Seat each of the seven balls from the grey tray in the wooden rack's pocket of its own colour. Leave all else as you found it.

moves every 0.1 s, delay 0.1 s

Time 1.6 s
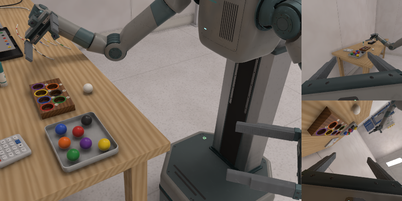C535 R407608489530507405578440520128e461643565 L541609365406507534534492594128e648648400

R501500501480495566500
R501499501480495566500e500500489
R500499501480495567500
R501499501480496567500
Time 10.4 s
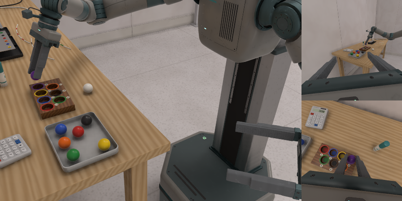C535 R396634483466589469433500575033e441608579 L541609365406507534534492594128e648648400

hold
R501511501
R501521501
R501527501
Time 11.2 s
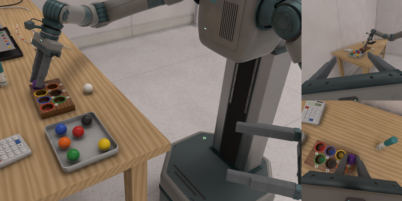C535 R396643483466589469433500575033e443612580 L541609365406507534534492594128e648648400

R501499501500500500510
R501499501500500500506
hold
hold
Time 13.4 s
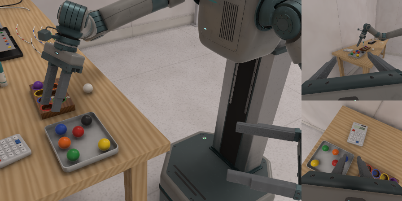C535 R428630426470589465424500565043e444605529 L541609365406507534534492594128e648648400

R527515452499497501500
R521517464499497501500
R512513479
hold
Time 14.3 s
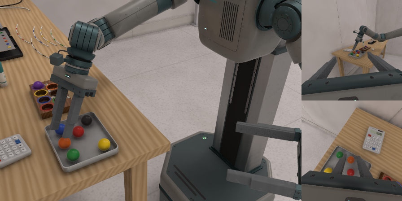C535 R437636408471588463421500562043e451606513 L541609365406507534534492594128e649648400

R501528501
R500522501
R500514501
R500507502
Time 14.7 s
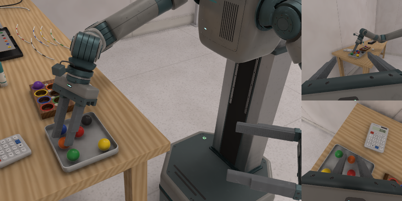C535 R438644408471588463421500562043e453610514 L541609365406507534534492594128e649648400

hold
hold
R501499501
R501499501500500500486
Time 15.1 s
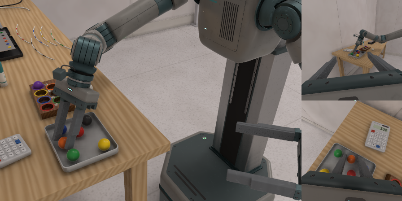C535 R437646408471588463421500562043e453612514 L541609365406507534534492594128e648648400

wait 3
R500499501500500500494
hold
hold
R501487501499500500490
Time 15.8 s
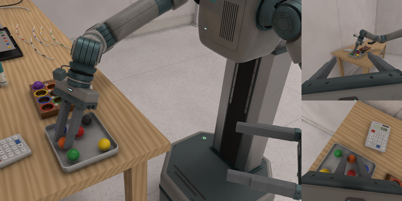C535 R437646408471588463421500562034e453611514 L541609365406507534534492594128e648648400

R500475503
R496463512e493487502
R492461525501501500500e488485512
R486466540501502499500e484489525
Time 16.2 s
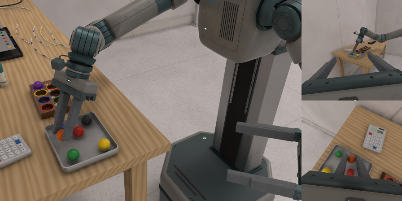C535 R437638410471588463421500562033e451609514 L542609365406507534534492594128e649648400

R481472552e481492537
R478480560501502499500
R477486564501502499500
R477491564501502499500
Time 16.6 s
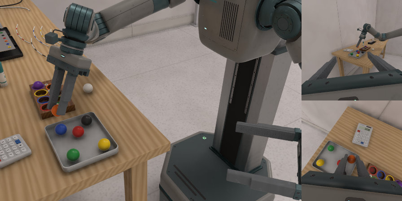C535 R430629427470588464423500564033e445606526 L541609365406507534534492594128e648648400

R477494565501502499500
R477497565501502499500
R477499565501502499500e494506556
R477501565501502499500e497506556
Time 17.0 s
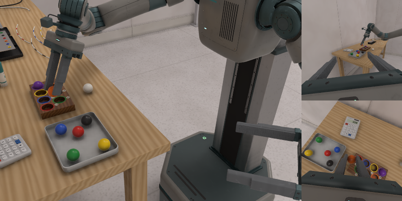C535 R422627448470589465424500565033e440606545 L542609365406507534534492594128e648648400

R477504565501502500500e499504558
R477507564501502500500e502503560
R478510562501502500500
R482515552500502499500
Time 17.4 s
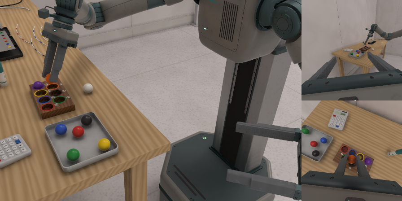C535 R414629470470589466426500567033e439608565 L541609365406507534534492594128e648648400

R486518540
R492515524500501500500
R497508511501501500500
hold
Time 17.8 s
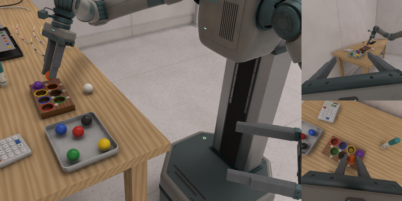C535 R409635483470589467427501568033e442609581 L541609365406507534534492594128e648648400

R501499501
hold
hold
R500510501
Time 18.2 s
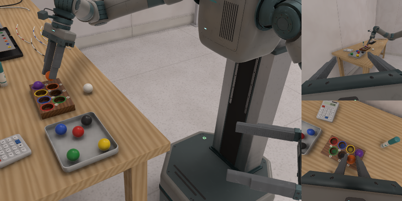C535 R409635483470590468427500569033e442609581 L541609365406507534534492594128e648648400

R500521500
R500526500
R501522501
R501513501
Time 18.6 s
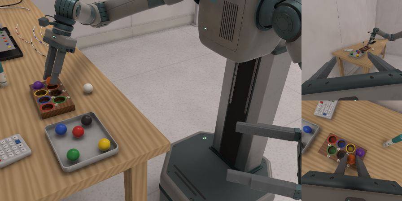C535 R409641483470590468427500569033e443612582 L541609365406507534534492594128e648648400

R501507501
hold
R500500500499500500510
R501499500499500500506
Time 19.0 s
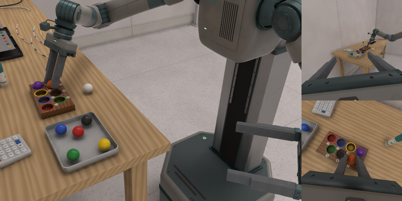C535 R409644483470590468427500569033e444614583 L541609365406507534534492594128e648648400

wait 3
R500499501
hold
hold
R500487501
R502476500500499500500
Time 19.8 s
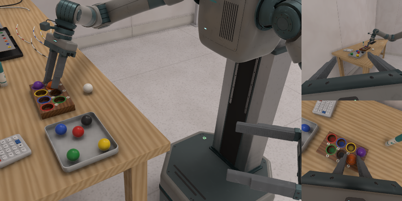C535 R409644482470589467427501569039e444614583 L541609365406507534534492594128e648648400

R508467492501497501500
R517467481501495501500
R526472469501493502500
R533479460501492502504e493496457
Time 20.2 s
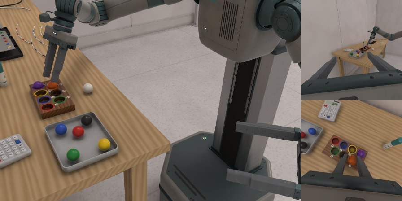C535 R411635480470589467425500567039e442610579 L541609365406507534534492594128e648648400

R538486455501491502500e493493455
R540491453501491501500e493488456
R539495454501492501500
R540498454501492501500
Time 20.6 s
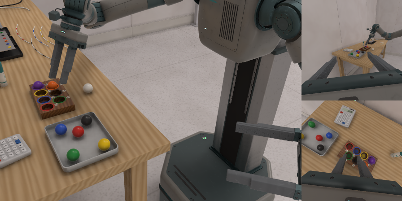C535 R423629465471589465419497559043e439607565 L541609365406507534534492594128e648648400

R540501453501491502500
R539503453501491502500
R539507453501491502500
R538510456501492501500
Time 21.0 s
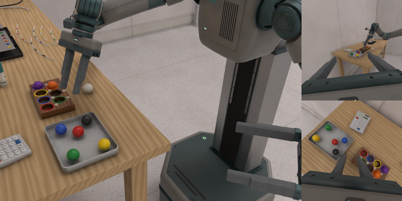C535 R437630449473589464414494550043e439605549 L541609365406507534534492594128e648648400

R532514463500492501500
R524517473500494501500
R514514485500496501500
hold
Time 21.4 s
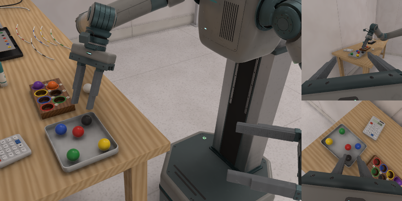C535 R448634435475589463410492542043e442607536 L542609365406507534534492594128e648648400

hold
hold
hold
R499511501e503511503
R499523502
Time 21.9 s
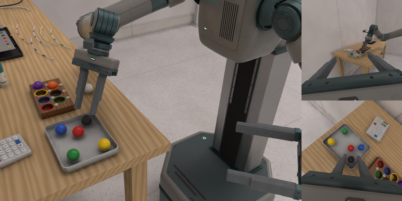C535 R450636434475589463409492541043e443608534 L541609365406507534534492594128e648648400

R498528502
R498523502
R499514502
hold
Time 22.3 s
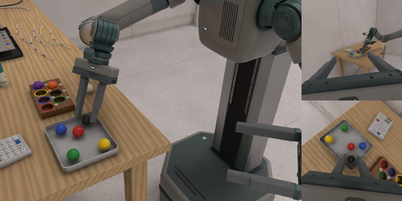C535 R449644434475589463409492541043e445613536 L541609365406507534534492594128e648648400

R501502501
hold
R500500501499500500486
hold
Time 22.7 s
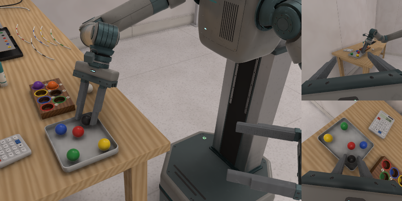C535 R449646434475589463409492541043e445614537 L541609365406507534534492594128e648648400

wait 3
R501499501500500500494
hold
hold
R500487501500500500490
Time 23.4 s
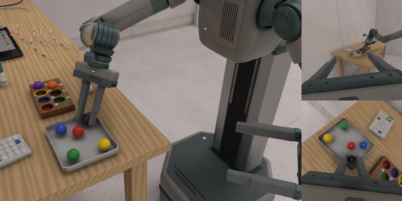C535 R449647434475589462409492541034e445614537 L541609365406507534534492594128e648648400

R499475503
R494464509500501499500
R487462517500502499500
R477467528499504498500
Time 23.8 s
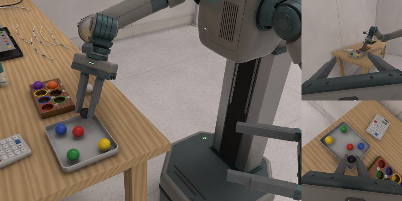C535 R448639435475589462409493542033e443610536 L542609365406507534534492594128e648648400

R468474537499505498500e490490533
R463482543499505498500
R461488546499505498500
R461494547499505498500
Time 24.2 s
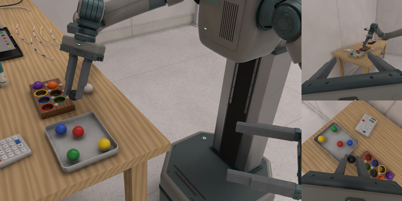C535 R437630447475589462412495546033e440606546 L541609365406507534534492594128e648648400

R460498547499505498500
R460503546499505498500
R461507545499505498500
R468512538499504498500
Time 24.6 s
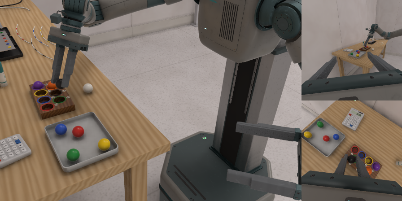C535 R423630462476589463414498551033e438604563 L542609365406507534534492594128e648648400

R476515530499503499500
R486511518
hold
R499501503
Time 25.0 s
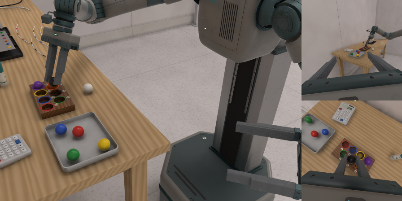C535 R415634472476589462416500554033e439605575 L541609365406507534534492594128e648648400

hold
hold
hold
R501511501
R501521501e506516502
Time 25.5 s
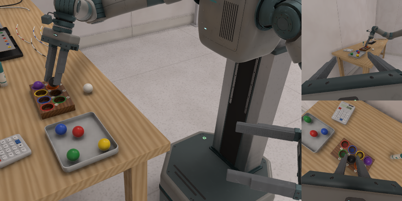C535 R415635472475589463416500554033e439605576 L541609365406507534534492594128e648648400

R501526501e507518503
R500521501499501500500
R500513501
R500507501
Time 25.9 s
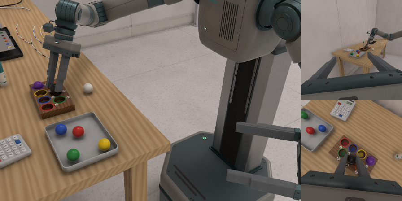C535 R415642472476589463416500554033e441610576 L541609365406507534534492594128e648648400

hold
R501500501500500500510
R501499501500500500506
hold
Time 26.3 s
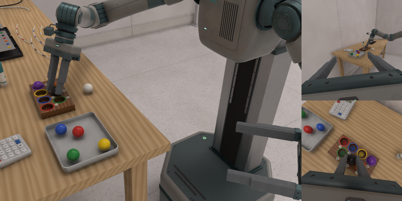C535 R415644472475589462416500555043e442611577 L541609365406507534534492594128e648648400

hold
hold
hold
R500488501
R501476499
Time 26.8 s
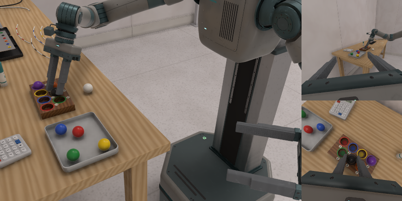C535 R415644472475589463416500555039e442611577 L541609365406507534534492594128e648648400

R505467488
R511467474499499499500
R518472458
R522479448499499498504
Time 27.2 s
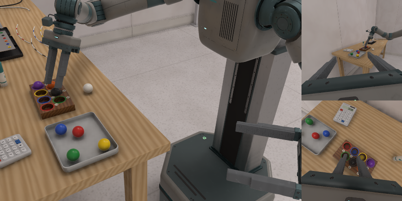C535 R417634466476589462416501555039e440607572 L541609365406507534534492594128e648648400

R525486441
R525490440499500499500
R525493439498500499500
R525495439498500499500
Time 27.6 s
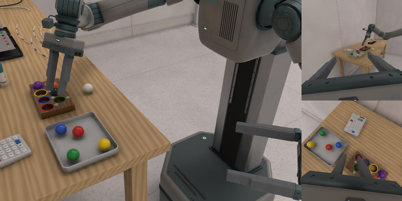C535 R426629446478590461416503554043e438604553 L541609365406507534534492594128e648648400

R525497439498499499500e512500441
R526500439498499499500
R526502439
R525503439498500499500
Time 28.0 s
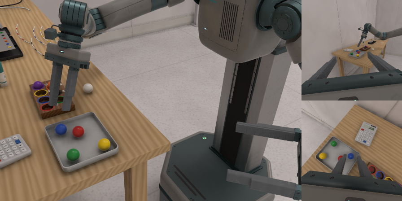C535 R434629425480589460416505553043e442603532 L541609365406507534534492594128e649648400

R525506439498500499500
R524510442497500499500
R521515451
R515517464498499500500
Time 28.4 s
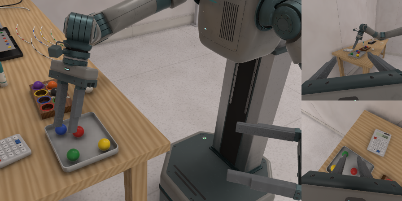C535 R443632404481589458416507553043e449602514 L541609365406507534534492594128e649648400

R509513479
hold
R501502499499500500500
hold
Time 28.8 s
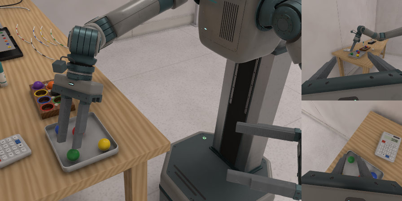C535 R446636396482589457415508553043e454603506 L541609365406507534534492594128e649648400

hold
hold
R501511501
R501522500
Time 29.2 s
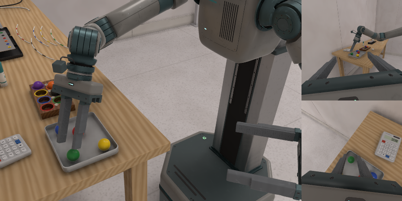C535 R446637396482588457415508553043e454603506 L541609365406507534534492594128e649648400

R502528500
R501523500
R502514501
hold
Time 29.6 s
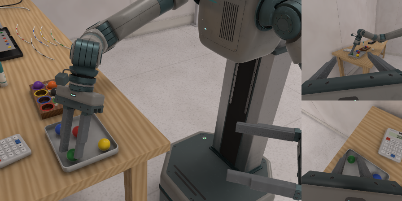C535 R446645396482588457415508553043e455607507 L541609365406507534534492594128e649648400

R500501502
R500499501
R500499501500500500486
hold
hold
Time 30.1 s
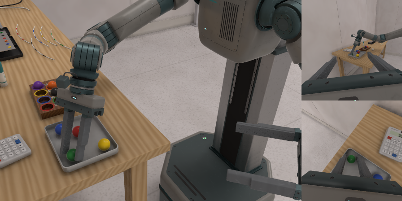C535 R446646396482588457415508553043e455608508 L541609365406507534534492594128e649648400

hold
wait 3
R500499501499500500494
hold
hold
